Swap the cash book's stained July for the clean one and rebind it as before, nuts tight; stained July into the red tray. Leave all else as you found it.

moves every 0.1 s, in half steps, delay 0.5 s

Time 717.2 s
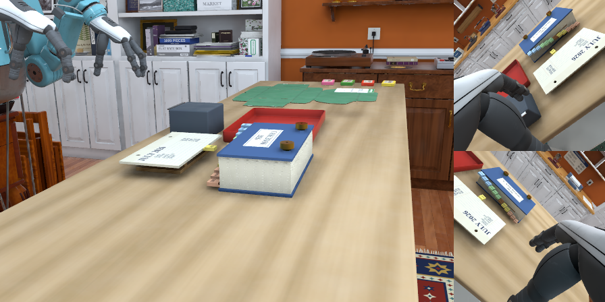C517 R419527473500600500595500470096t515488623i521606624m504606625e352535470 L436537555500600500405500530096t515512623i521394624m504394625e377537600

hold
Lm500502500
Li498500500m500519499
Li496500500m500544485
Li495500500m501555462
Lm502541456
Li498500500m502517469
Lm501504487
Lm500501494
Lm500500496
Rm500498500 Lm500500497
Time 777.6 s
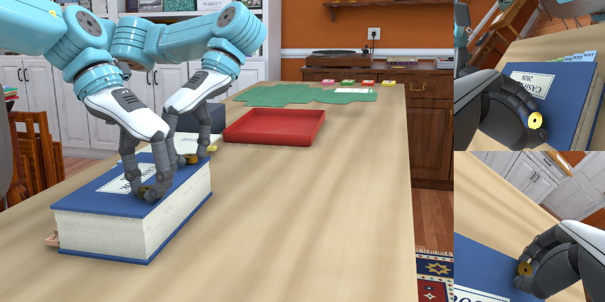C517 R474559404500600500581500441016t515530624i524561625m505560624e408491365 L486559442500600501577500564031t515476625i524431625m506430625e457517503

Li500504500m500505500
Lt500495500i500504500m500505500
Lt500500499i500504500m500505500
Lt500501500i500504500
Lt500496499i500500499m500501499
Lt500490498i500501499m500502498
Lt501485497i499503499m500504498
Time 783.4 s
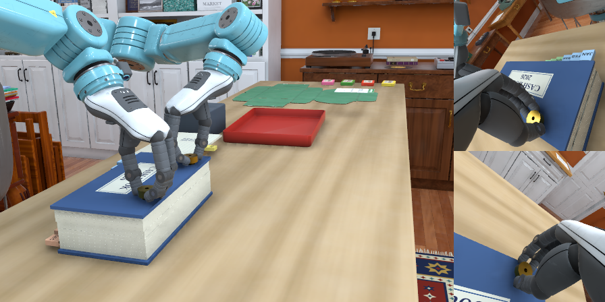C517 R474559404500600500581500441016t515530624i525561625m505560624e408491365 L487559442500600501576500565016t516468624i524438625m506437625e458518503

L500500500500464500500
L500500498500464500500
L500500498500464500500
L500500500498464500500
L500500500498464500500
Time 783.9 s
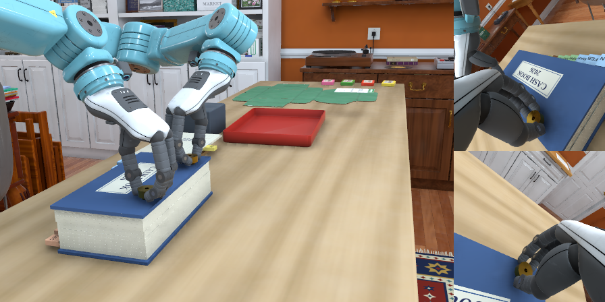C517 R474559404500600500581500441015t514530624i525560625m505560624e408491365 L486559442500600500557500582016t516468624i524438625m506437625e459521513

L500500498500464500500
L500500498500464500500e498496527
L500500500500468500500
L500500500500476500500
L500500498500484500500
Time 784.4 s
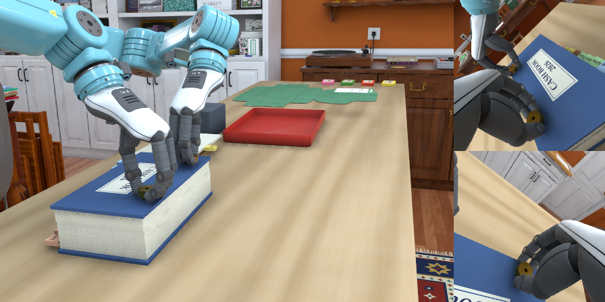C517 R474559404500600500581500441015t514530624i525560625m505560624e408491365 L486559442500600500526500597016t516468624i524438625m506437625e458524523

hold
hold
hold
R500498500500488500500t504527490i495483493m501488495 L500500500500488500500t502472489i497512496m499514494
R500498500500476500500t503524492i495485494m501490496 L500500500500476500500t501476491i498510497m499512495
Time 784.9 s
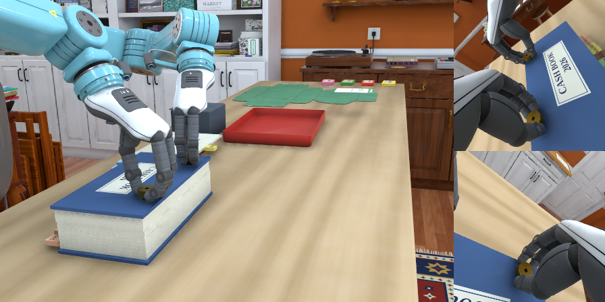C517 R474559404500600500581500441015t514530624i525560625m505560624e408491365 L486559442500600500497500600016t515468624i524438625m506437625e457524529

R500498500502464500500t503522493i496487495m501491496 L500500498500466500500t501478492i498509497m500511495
R500498500502458500500t502520494i498488496m500493497 L500500498500458500500t501480493i499508497
R500498500500460500500t502519494i499489496e480498475 L502500498500460500500t501481494m500510496
R500500500500466500500i499490496m500494497 L502500498500466500500t501482494i499507498
R500500500500480500500t501518495 L502500500500480500500t502482494i499506498m499509496
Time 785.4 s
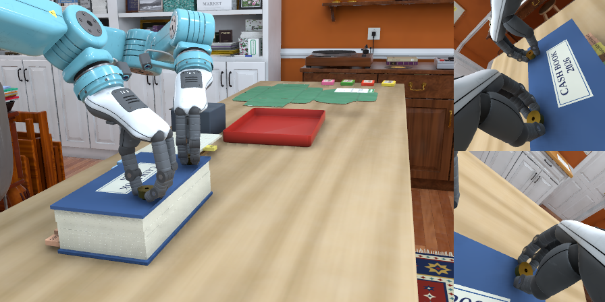C517 R475559404500600500583500444016t514530624i525560625m505560624e407491365 L486559442500600500490500599016t515468624i524438625m506437625e457524530

Rt501517495i499490497m500494498 Li498505498
Lt502483495
Rm500494498 Lm499508497
R500498502500498500500 L502500500500498500500
R500498502500486500500t500516495 L502500500500486500500
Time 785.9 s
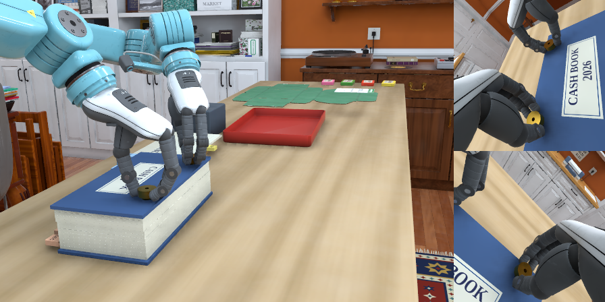C517 R475559404500600500597500474017t516529624i523561625m507560625e402491358 L486559442500600500458500591017t514469625i524439625m507437625e457524532

R500500502502470500500 L502498500500470500500t503483495
R500500502502454500500e481500479 L502500500500454500500
R500500502500440500500t501514496i498492497m499495498 L502500500500440500500
R500500502500434500500t501511497i499494498m499496498 L502500500500434500500e506498471
R500500502500432500500 L502500500500432500500
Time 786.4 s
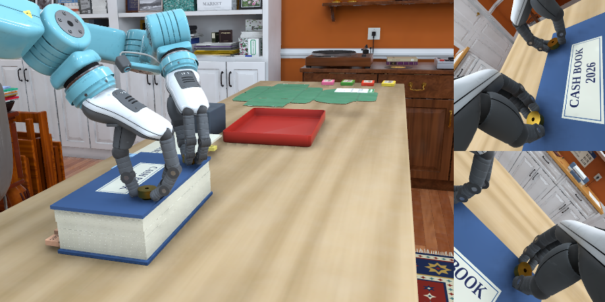C517 R475559404500600500597500478017t515529624i524561625m507561625e402491357 L486559442500600500454500589017t514470624i523438625m506437625e457524532

R500500502500432500500 L502500500500432500500
R500500500500432500500 L502500500500432500500
R500500500500432500500t502514497i499493498m500495498 L502500500502432500500
R500500502500432500500t502515496i498492497 L502500500502432500500
R498500502500430500500t501517495m500494497 L502500500502432500500e497494438
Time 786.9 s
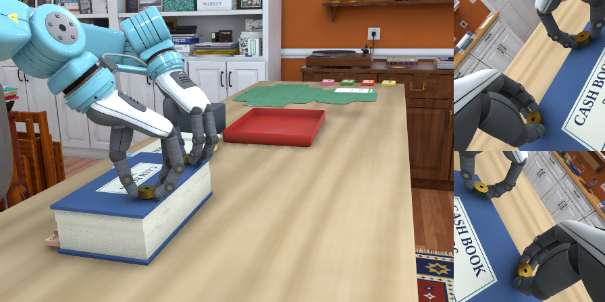C517 R475559405500600500598500522018t514528624i523561625m506560625e398492352 L486559442500600500421500561017t515470625i523438625m506437625e457524529

R498500502500430500500i498491497 L500500502500432500500e499476441
R498500502500432500500m500495498 L500500502500432500500e500460443
R498500502500432500500 L502500502502432500500e497456442
R498498502500432500500 L502502500502432500500e495446442
R498498502500434500500 L500500502500434500500e494440446
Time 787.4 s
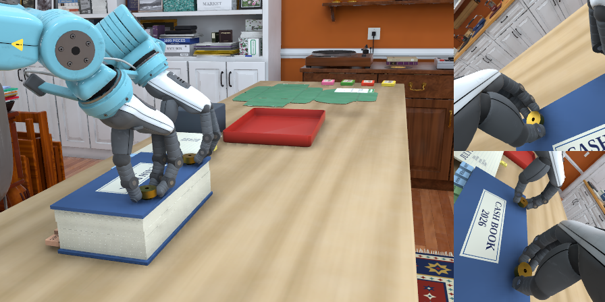C517 R475559405500600500567500574018t516528625i524561625m506560625e398502351 L486559442500600500400500503017t515470625i523438625m506437625e458525515

R498500502498444500500 L500500502500446500500e491452457
R500500502498460500500 L500500502500460500500e491470467
R500498502498478500500 L500500502500478500500
Rt500512497i499494498m500496498 Lt501487496i500504499m500506497
Rt500504499i500498499m500499499 Lt500496499i500501500m500502499
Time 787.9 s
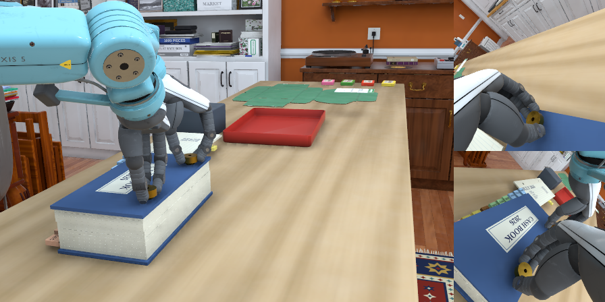C517 R474559405500600501510499599017t515528624i523561625m506560625e407508362 L486559442500600501417500444017t515469624i523438624m506437625e457515499

Rt500499500i500501500m500501500 Lt500501500i500499500m500499500
Rt500499500i500501500m500502500 Lt500501500m500499500
Rt500499500i500502500m500502500 Lt500501500i500498500m500498500
Rt500499500i500503500m500503500 L500500500t500502500i500497500m500497500
Rt500496499i500507500m500507500 Lt500506500i500494500m500494500
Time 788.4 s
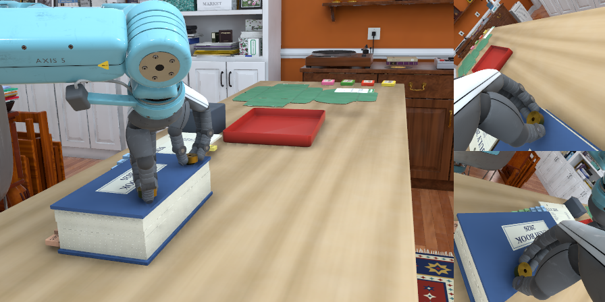C517 R474559405499600501479499598017t515528624i523561625m506560625e414509373 L486559442500600500439500421017t515470624i523438625m506437625e455508492

Rt500495499i500507500m500508500 Lt500506499
Rt500497500m500506501
Rt500501500 Lt500501500i500498501
R500500498500502500500 L500500500500502500500
R500500500500514500500 L500500500500514500500e504484512
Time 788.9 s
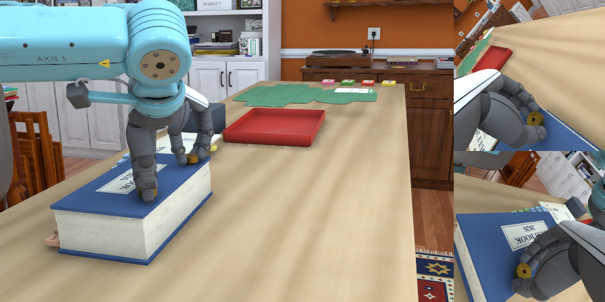C517 R474559405499600501479499598023t515525625i523563625m506562625e414509373 L487559442500600500438500421023t515473625i523435625m506434625e455508492

R500500500500530500500 L500500500500530500500e508470523
R500502500500548500500 L500498500500548500500e512460537
R500502498500562500500 L500500500500562500500e514464551
R500500498500568498500 L500500500500568500500
R500498500500570498500 L498500500500568500500
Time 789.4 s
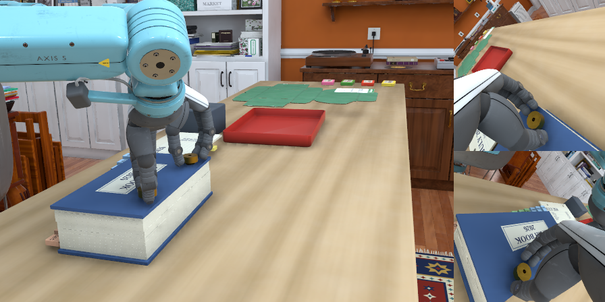C517 R474559405499600500480500598033t515522624i523570625m506570625e414509373 L487559442500600501438500422034t515478624i523429625m506429625e455508493

R500498500500570500500e461470457 L498500500498568502500
R500500500502568500500 L500500500498568502500
R500500500502568500500 L500498502500568500500
R500500500502570500500 L500500502500570500500
R500498500500570500500e492444501 L500500500500570500500
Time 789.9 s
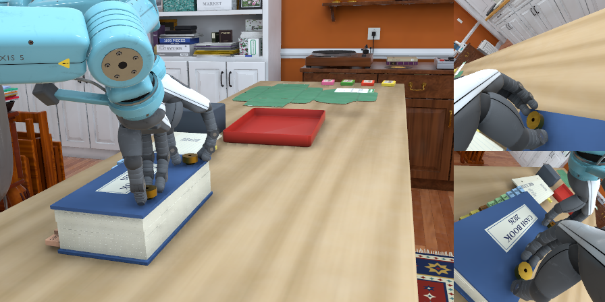C517 R474559405500600499525501597033t515523624i523570625m506570625e404508358 L487559442501600501409501458033t515478625i523429626m506429625e458500503

R500498500500570502500 L500500500500568500500
R500500500500570502500 L500498502500568500500
R500500500502570500500 L500500502498568500500
R500500500500570498500e518478526 L500500502498570502500
R500500502500570500500 L500500500500570502500
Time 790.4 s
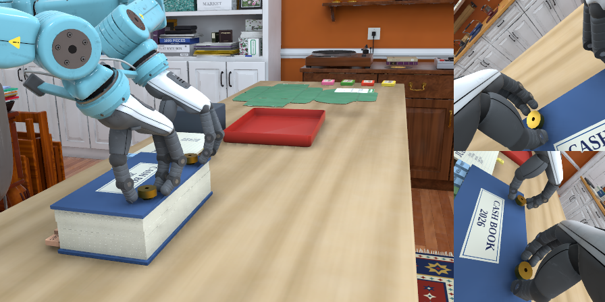C517 R474559405500600500578500562033t515523624i523570625m506570625e397498350 L486559442500600501402500520033t515478625i523429626m506429625e460500520

R502498502500572500500 L502500500500568500500
R500500500500572500500 L502502500500568498500
R500500500500570500500e534494548 L502500502500570498500
R500500500500568500500 L500500502500570500500
R502500500500568500500 L500500500500570500500
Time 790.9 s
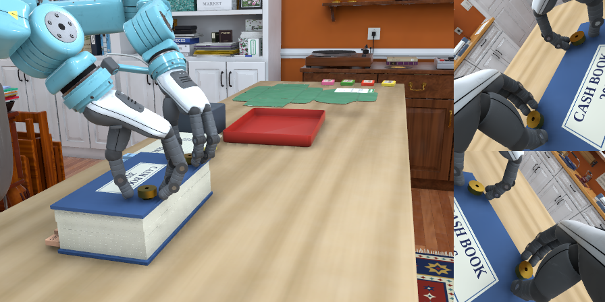C517 R474559404500600500600500504033t515523624i523570625m506570625e399489355 L486559442500600500434500575033t515478625i523429626m506429625e459502532

R500500500500570500500 L500502498500572500500
R500500500498570500500e531506558 L500502500500572500500
R500500502498568500500 L500500500500570500500
R500500502498568500500 L500500500502570498500e501498425
R500500500500566500500t500503500i501498500m500497500 L500500500502568498500t500496500i500504500m500503500
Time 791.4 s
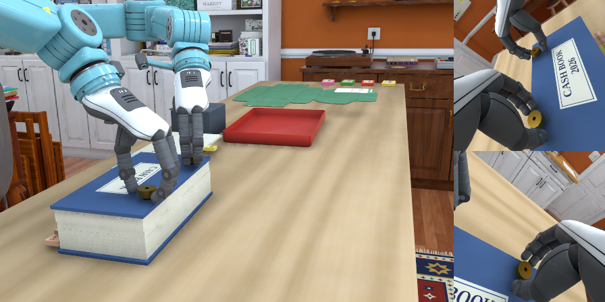C517 R474559405500600500582500442033t515523624i523570625m506570625e407487366 L487559442500600500491500600033t515478625i523429626m506429625e459507532

R500500500500554500500t500508500i501493500m500495500 L502498500500554498500t500491500i500506500m500508500
R500502500500538500500t500510500i500490500m500495500 L502500500500538500500t500494500i500506500m500510500
R500500502500520500500t500504500i500496500m500495500 L502502500502522500500t500495500i500506500m500505500
Rt500498500m500495500 Lt500498499i500502499m500500499
Rt500503499i499497499m500498499 Lt501492497i500503498m500502498
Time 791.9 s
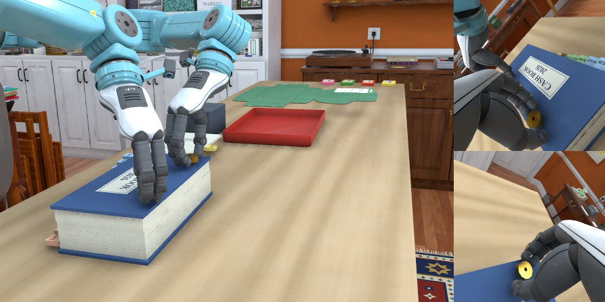C517 R474559405500600500530500405033t515523624i523570625m506570625e415491380 L486559442500600500554500584033t515478625i523429626m506429625e460511517

Rt501510498i499494499m500497498 L500500502t501486496i499505498m500505498
R500500500500500500500t501512497i499494498m500496497 Lt501490498i499505499m500504499
Rt501510497m500495498 Lt501491498
R500500500500498500500t501510497i499493498 L500500500500498500500
R500500500498486500500 L500500500500486500500
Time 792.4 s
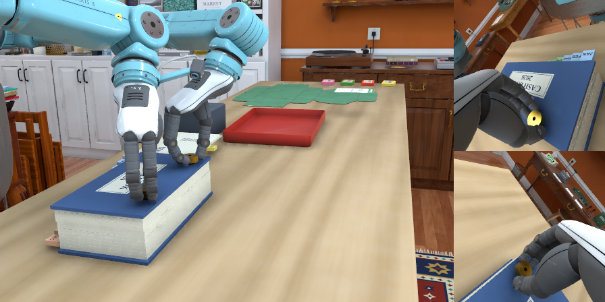C517 R474559405500600500500500400021t515529625i524564626m506565626e418494387 L487559442500600500577500564020t515472625i524436626m506437626e459510504

R498500500498470500500 L498498500498470500500
R500500500500452500500e485478466 L498498502498452498500e509500575
R500500500500438500500 L498498500498438500500
R498500500500432500500 L498498500498432500500t502490497m500505498
R498500500502432500500 L500500500500430500500t502488497i499506499
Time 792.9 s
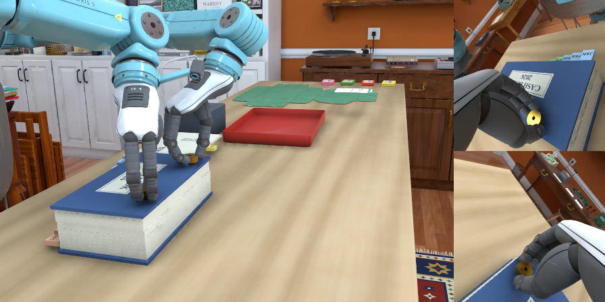C517 R474559405500600500500500400018t515530624i524563625m506564625e418494387 L487559442500600501577500564019t515470624i523436625m506436625e459510504

R500500500502432500500e470484446 L500498500500430500500t503487496i499506498m499506497e497478559
R500500500500430500500 L498498500498430502500t503486496i499507498
R498500500500430502500 L498498500498430502500t503485496i499508498m499507498
R498500500500432502500e466498449 L500498500498430500500m500507498
R498500500502432500500 L498498500498430500500
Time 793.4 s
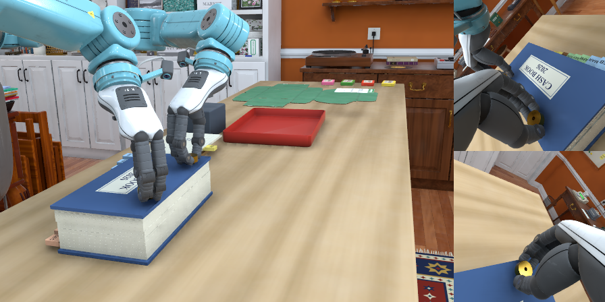C517 R474559405500600499539499408018t515530624i524563625m506563625e414490377 L487559442500600500546500589019t514470624i523436625m506436625e460511522

R500500500502432500500t501511497 L498498500498430502500
R500500500500432500500t501512497i499492498m500495498e470504462 L498500498500430502500e500474486
R498500500500430500500t500511497i499493498 L498500498500430500500
R498502500500430502500t500510498m500496499 L498500498500430500500
R498502500500430502500 L500500498500430502500
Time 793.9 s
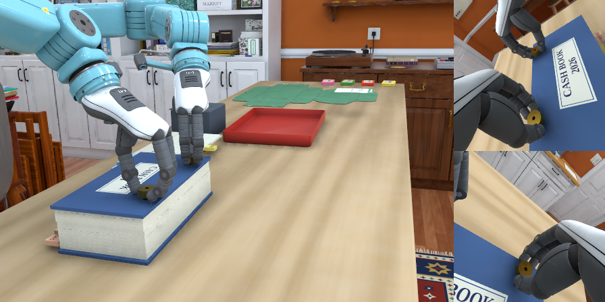C517 R474559405500600499589500455018t515530624i524563625m506563625e405487363 L486559442501600500477500597018t515470624i524437626m506437625e459504534

R500500500502432500500t502512497i499492498m500494498 L500500498500428502500e505492451
R500502500502432500500t502514496 L500500498500428500500
R500502500500430500500t503515495i498491497m500493497 L500500498502428500500
R500502500500428500500 L500500498502430502500
R500502500500428500500 L500500498500430502500e498502432
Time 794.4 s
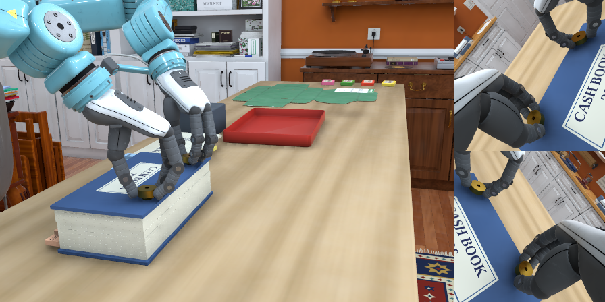C517 R474559404500600499598500518018t514530624i524563625m506564625e398489353 L486559442501600499424501565018t515469624i524436626m506437625e459499531

R498502500500430500500 L500500498500428500500
R498500500500430500500 L500500498502428500500
R500502500498430500500e542518548 L500500498502430502500e488508433
R500502500498430500500 L500500500500430502500
R500500500500432500500 L500500500500432502500e483502442
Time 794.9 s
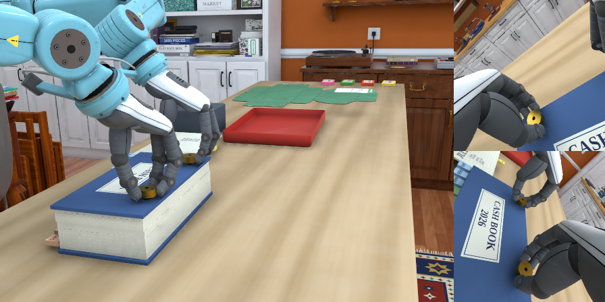C517 R474559404500600500569500573018t515530624i524563625m506563625e397499351 L486559442500600499400500506018t515470624i524437626m506437625e460498517

R500502500500444500500 L500500500500442502500e484494448
R500500500498460500500 L500500500502458502500
R500500500498478500500i499492498m500495499 L498500500502476502500
Rt501512497i499494498m500496499 Lt502488497i499506498m500505498
Rt500504499i500498499m500499499 Lt501496499i500502499m500502499
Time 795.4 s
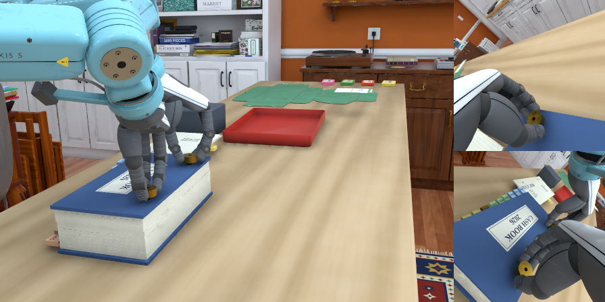C517 R474559404500600500511500599018t515530624i524563625m506563625e407507361 L486559442501600499417500445018t514470624i524437626m506437625e458500500

Rt500499500i500501500m500500499 Lt500501500i500499500m500499500
Rt500499500i500501500m500501500 Lt500501500i500499500m500499500
R500500500498500498500t500499500i500502500m500502500 L500500500500500500500t500502500i500498500m500498500
Rt500498500i500503500m500503500 Lt500502500i500498500m500497500
Rt500495500i500506500m500506500 Lt500505500i500494500m500494500
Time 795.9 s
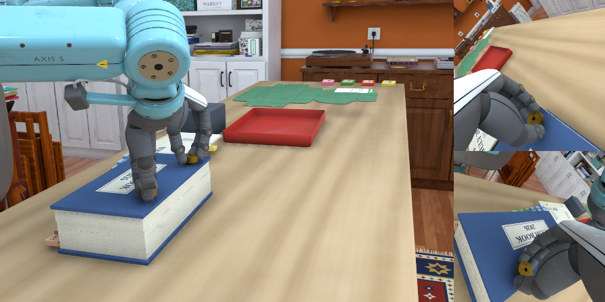C517 R474559404499600501480499598018t515530624i524563625m506563625e414508372 L486559442501600500438500421018t514470624i524437626m506437625e455500492

Rt501495500 Lt501505500
Rt501497500i500504500
hold
R500500498500502500500m500501500 L500500500500502500500m500499500
R500500500500514500500 L500500500500514500500
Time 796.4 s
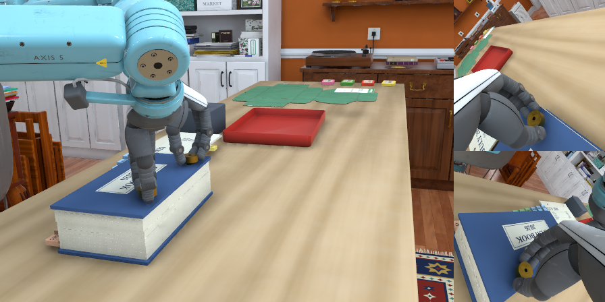C517 R474559404500600500480500598023t514527624i524564625m506565625e413508372 L486558442500600500438500421022t514472624i524435626m506435625e455500492

R500500500500530500500 L500500500500530500500
R498500498500548500500e465492441 L498500500500548500500
R498500500500562500500 L498500500500562500500
R498500500500568500500 L500500500500568500500e512482555
R500500500500570500500 L500500500500568500500
